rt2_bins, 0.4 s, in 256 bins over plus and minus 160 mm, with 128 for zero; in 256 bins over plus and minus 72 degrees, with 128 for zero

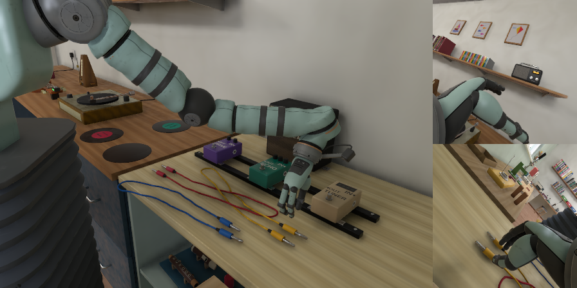R -31 -673 821, 0 -1 -100, -68 73 0, 22, tips 13 22 105, 18 56 106, 3 57 105. L 483 68 1176, 12 -98 -14, -91 -5 -41, 81, tips 13 10 103, 18 -89 104, 3 -89 105. Camera -629 -482 1234, 92 -2 -39, -2 -100 0

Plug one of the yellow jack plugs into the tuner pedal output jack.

0 127 129 126 129 128 127 185 128 128 128 128 128 128 128 128 128 128 128 128 128 128 128 0 128 128 128 128 128 128 128 128 128
